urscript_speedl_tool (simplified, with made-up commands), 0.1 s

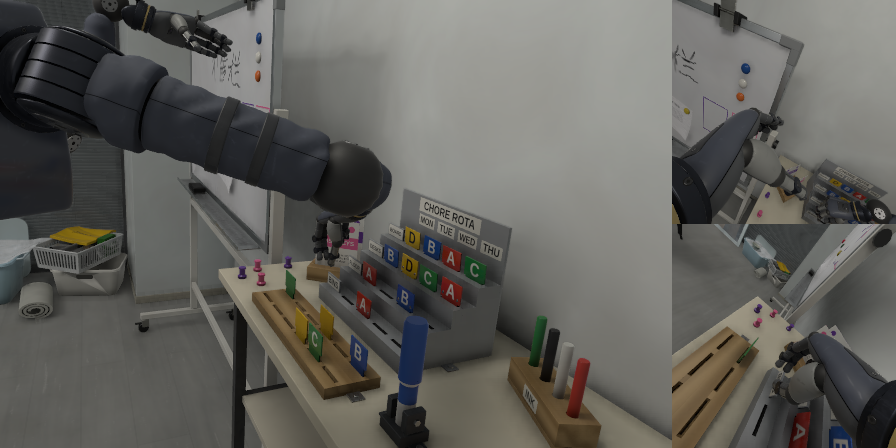R 6 351 1034, -4 100 8, -50 -9 86, 18, tips 15 31 124, 24 64 126, 6 63 125, -10 40 66, -22 39 59. L -285 -71 1223, 83 49 -26, -38 15 -91, 96, tips 15 12 123, 21 -106 124, 4 -106 125, -13 -107 122, -28 -104 102. Base. Camera 468, 2 26 97, 100 -7 0

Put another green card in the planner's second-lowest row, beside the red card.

right: speedl(in_tool([0.037, 0.051, 0.022, 0.13, 0.05, -1.43]), a=5)
right: rq_move(208)
right: set_thumb([0.000, 0.000, 0.000])
right: set_index([0.000, 0.000, 0.000])
right: set_middle([0.000, 0.000, 0.000])
right: set_ring([0.000, 0.000, 0.000])
right: set_little([0.000, 0.000, 0.000])
left: speedl(in_tool([0.000, 0.000, 0.000, 0.00, 0.00, 0.00]), a=5)
left: rq_move(0)
left: set_thumb([0.000, 0.000, 0.000])
left: set_index([0.000, 0.000, 0.000])
left: set_middle([0.000, 0.000, 0.000])
left: set_ring([0.000, 0.000, 0.000])
left: set_little([0.000, 0.000, 0.000])
set_base([0.000, 0.000, 0.00])
